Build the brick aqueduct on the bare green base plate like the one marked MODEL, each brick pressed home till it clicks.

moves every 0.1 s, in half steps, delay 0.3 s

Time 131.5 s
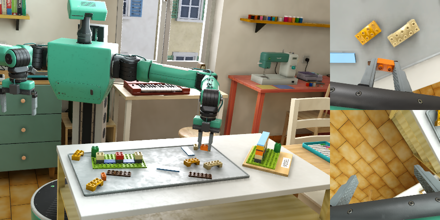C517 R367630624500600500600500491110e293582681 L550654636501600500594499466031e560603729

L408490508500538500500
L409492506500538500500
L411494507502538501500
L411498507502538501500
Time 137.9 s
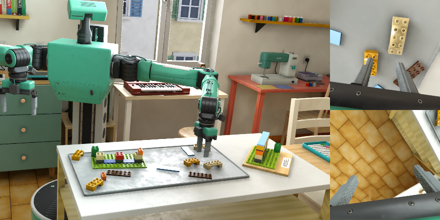C517 R367630624500600500600500491110e293582681 L560667645500600500546500411046e562603738

L510502503498498499500
hold
hold
hold
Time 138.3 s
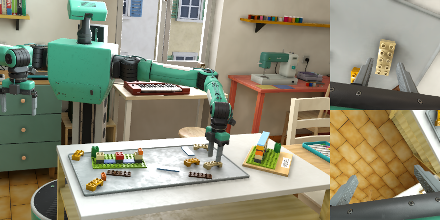C517 R367630624500600500600500491110e293582681 L568670645500600500550500414046e562603738

hold
L499520502
L499540502500498500500
L499542502
L497526500
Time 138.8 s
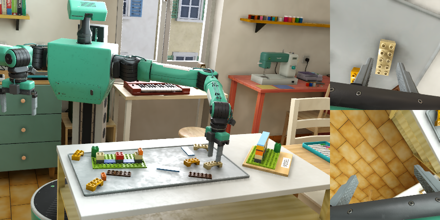C517 R367630624500600500600500491110e293582681 L568670645500600500550500414046e562603738

L496512502
L498502503
hold
L499496502500500500460
